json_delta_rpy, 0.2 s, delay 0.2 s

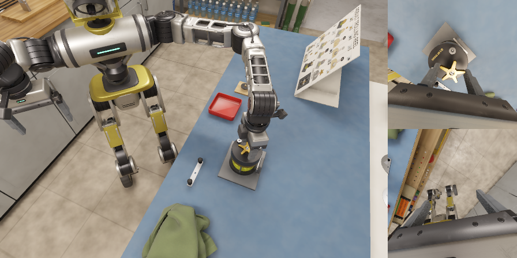R 344 -211 309, 0 0 -100, 0 -100 0, 110. L 531 333 138, 0 0 -100, 97 -23 0, 58. Base. Camera 862 25 793, -57 21 -79, 36 93 -2

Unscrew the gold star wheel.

{"left": {"position": {"x": -1.6, "y": -1.1, "z": 0.1}, "rotation": {"roll": -0.1, "pitch": 0.0, "yaw": 23.9}, "grip": 0.49}}
